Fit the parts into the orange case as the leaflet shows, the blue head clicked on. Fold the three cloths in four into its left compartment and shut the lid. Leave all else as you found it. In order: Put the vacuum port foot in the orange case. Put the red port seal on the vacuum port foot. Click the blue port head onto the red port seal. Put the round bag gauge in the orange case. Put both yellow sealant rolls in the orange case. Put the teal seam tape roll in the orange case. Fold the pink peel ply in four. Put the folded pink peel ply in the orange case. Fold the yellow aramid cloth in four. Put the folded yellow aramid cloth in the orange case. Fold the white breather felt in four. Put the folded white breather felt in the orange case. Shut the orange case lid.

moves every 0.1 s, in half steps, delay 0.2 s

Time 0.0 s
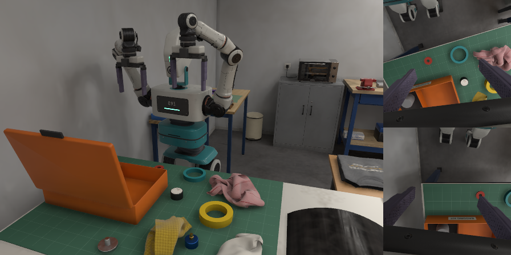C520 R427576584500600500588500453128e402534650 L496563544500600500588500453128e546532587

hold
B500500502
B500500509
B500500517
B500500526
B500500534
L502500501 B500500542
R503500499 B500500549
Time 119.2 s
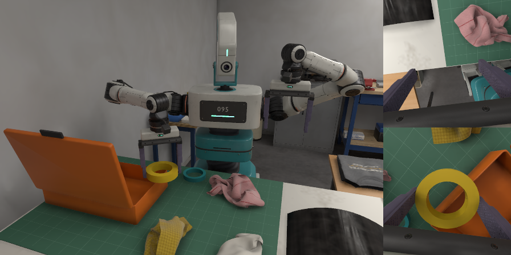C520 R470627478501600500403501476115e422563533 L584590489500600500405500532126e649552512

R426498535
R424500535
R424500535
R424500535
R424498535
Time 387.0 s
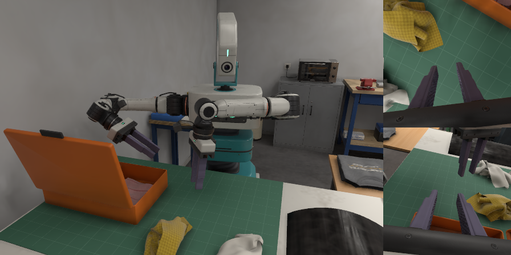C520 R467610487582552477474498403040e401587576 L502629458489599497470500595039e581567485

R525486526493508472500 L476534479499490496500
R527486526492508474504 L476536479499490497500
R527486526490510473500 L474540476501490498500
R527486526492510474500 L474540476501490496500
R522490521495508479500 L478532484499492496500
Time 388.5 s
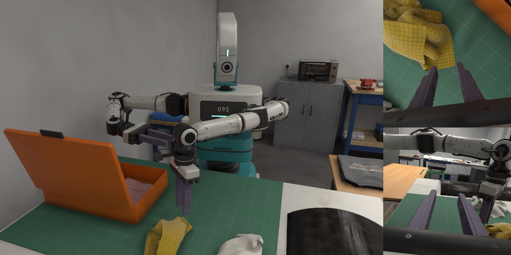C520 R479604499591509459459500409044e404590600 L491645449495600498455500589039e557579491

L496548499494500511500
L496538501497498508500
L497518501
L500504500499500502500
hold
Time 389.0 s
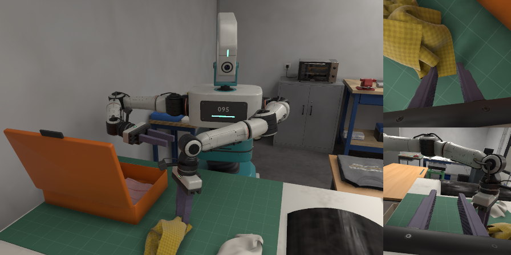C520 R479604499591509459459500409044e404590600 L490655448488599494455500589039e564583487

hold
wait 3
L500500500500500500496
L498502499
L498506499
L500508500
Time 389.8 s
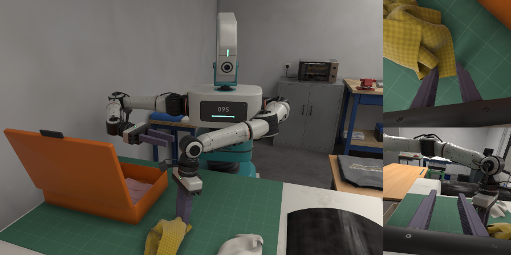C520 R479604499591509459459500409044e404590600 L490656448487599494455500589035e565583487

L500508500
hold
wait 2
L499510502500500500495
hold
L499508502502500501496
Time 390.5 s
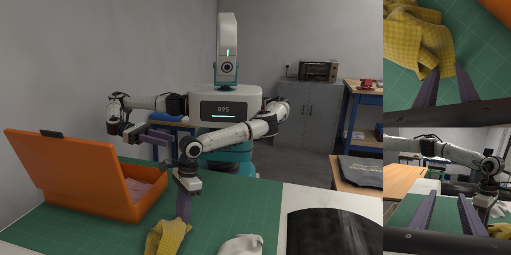C520 R479604499591509459459500409044e404590600 L489656448487599493455500589032e565584487

hold
L499508502503500499495
hold
L499508502500500500495
hold
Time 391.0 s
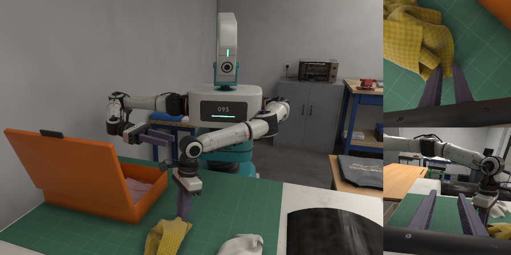C520 R479604499591509459459500409044e404590600 L489656448487599494455500589020e564584487

L503508499500500500495
hold
L501510498
hold
hold
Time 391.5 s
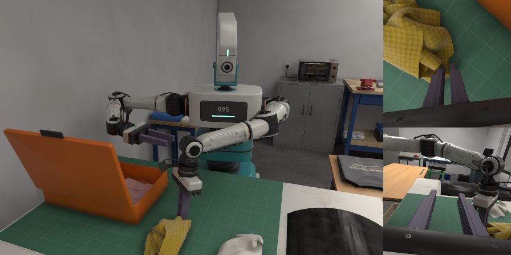C520 R479604499591509459459500409044e404590600 L489656448487599493455500589011e565583487

L500506500501502498495
L500504500503502499495
L499502502
hold
hold
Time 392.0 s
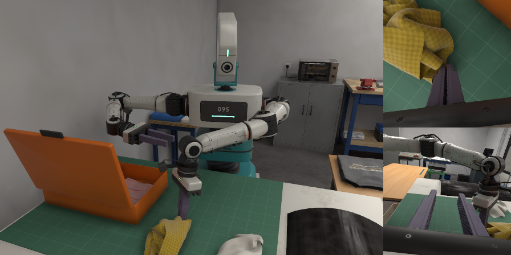C520 R479604499591509459459500409044e404590600 L489656448488599494455500589003e564584487

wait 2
R500500500 L502484501500504500500
L503462503499506502500
L508438503496506505500
L509424503496508505500
L511418504498510506500
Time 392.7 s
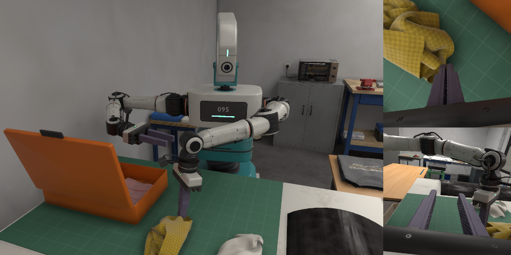C520 R478604499591509459459500409044e404590600 L490651449486599494458500591003e565582487

L513420507498512506500
L516420508494514506500
L518422509489518507500
L521422507487520508500
L523424508485522507500
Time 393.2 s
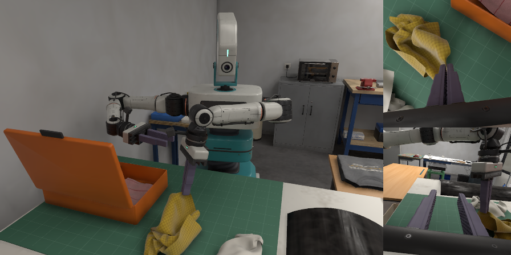C520 R479604499591509459459500409044e404590600 L493628450479597490469503595003e575570485

L526424509485522505500
L528424512485522505500
L531424513485522507500
L533426514485522507500
L531426515485522505500
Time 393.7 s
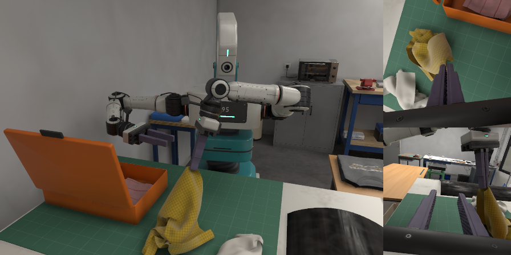C520 R478604499591509459459500409044e404590600 L500607453470593481488516598003e590560486

L531426515483522505500
L533428514482520502500
L536428513481516500500
L535428515477514498500e536466525
L535428515476514496500e535466527
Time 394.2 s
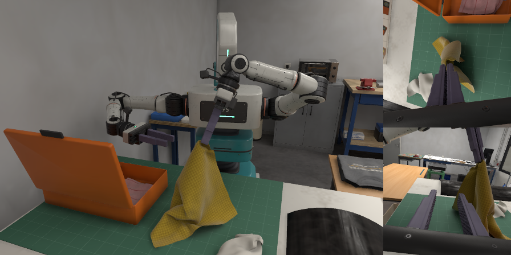C520 R479604499591509459459500409044e404590600 L510586457461588473507533594003e604553489

L537428515476514496500e533472526
L538430513476514496500
L540430514476514496500
L539430516476514496500
L541432516476514496500
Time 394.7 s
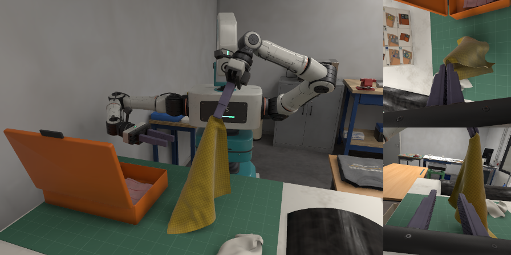C520 R479604499591509459459500409044e404590600 L520566461459581458520553582003e614545496

L543430517476514496500
L544430520476514496500
L542434519478514496500
L533448514482512498500
L523466508488508498500
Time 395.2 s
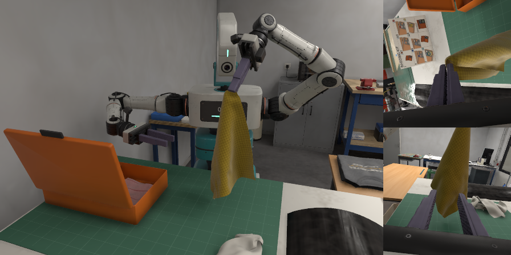C520 R479604499591509459459500409044e404590600 L532547466455571446532570564003e624541503

L509484503
L502494501498500499500
hold
hold
hold
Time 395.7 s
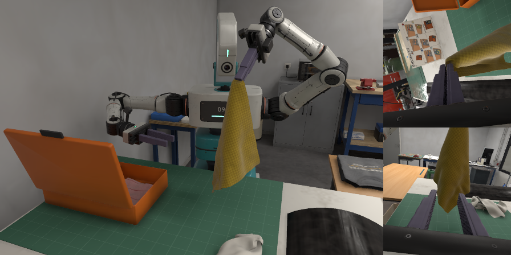C520 R479604499591509459459500409044e404590600 L536540467453567443536574557003e628541506

hold
hold
hold
hold
hold
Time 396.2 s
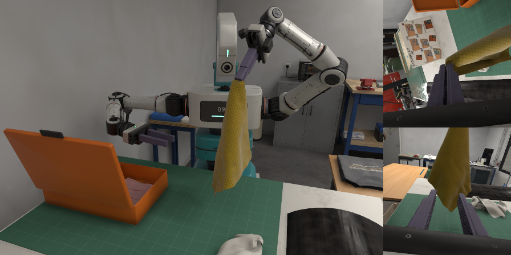C520 R479604499591509459459500409044e404590600 L536540467453567443536574557003e628541506

hold
hold
hold
hold
hold
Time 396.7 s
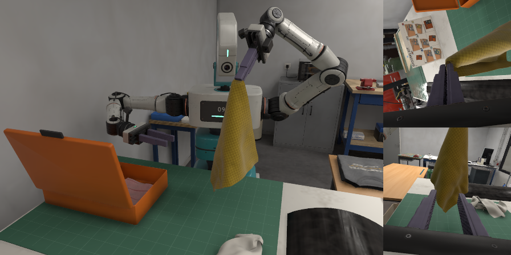C520 R479604499591509459459500409044e404590600 L536540467453567443536574557003e628541506

hold
hold
hold
hold
hold
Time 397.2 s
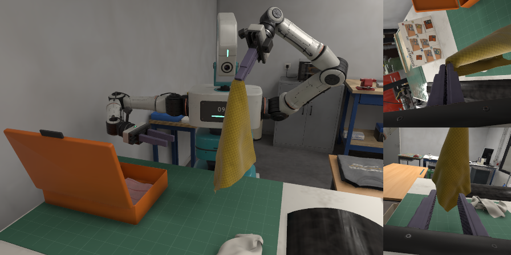C520 R479604499591509459459500409044e404590600 L536540467453567443536574557003e628541506

hold
hold
hold
hold
hold
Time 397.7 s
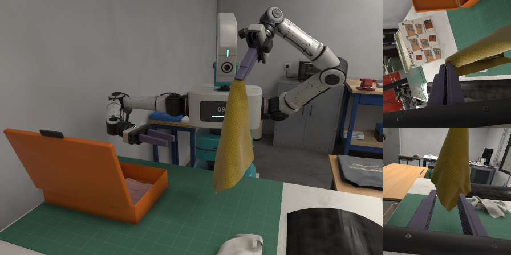C520 R479604499591509459459500409044e404590600 L536540467453567443536574557003e628541506

hold
hold
hold
hold
hold
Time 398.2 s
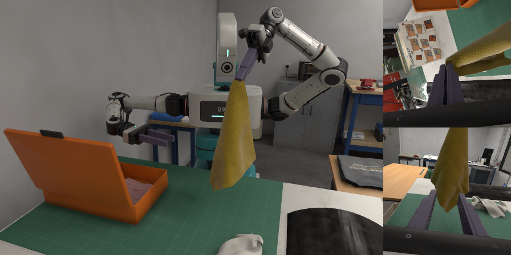C520 R479604499591509459459500409044e404590600 L536540467453567443536574557003e628541506

hold
hold
hold
hold
hold
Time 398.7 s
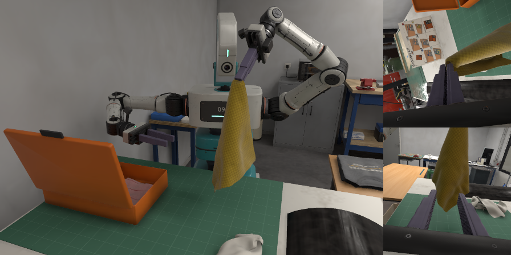C520 R479604499591509459459500409044e404590600 L536540467453567443536574557003e628541506

hold
hold
hold
hold
hold
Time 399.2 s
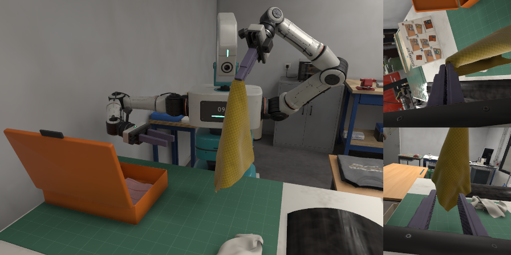C520 R479604499591509459459500409044e404590600 L536540467453567443536574557003e628541506

hold
hold
hold
hold
hold
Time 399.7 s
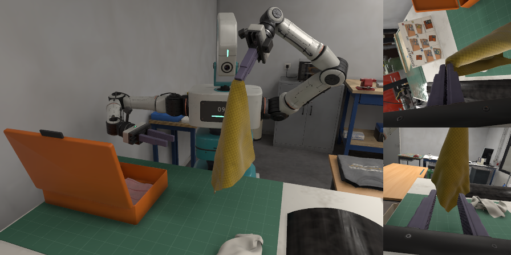C520 R479604499591509459459500409044e404590600 L536540467453567443536574557003e628541506

hold
hold
hold
hold
hold
hold
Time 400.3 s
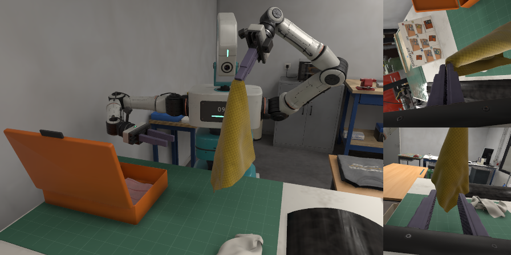C520 R479604499591509459459500409044e404590600 L536540467453567443536574557003e628541506

hold
hold
hold
hold
hold
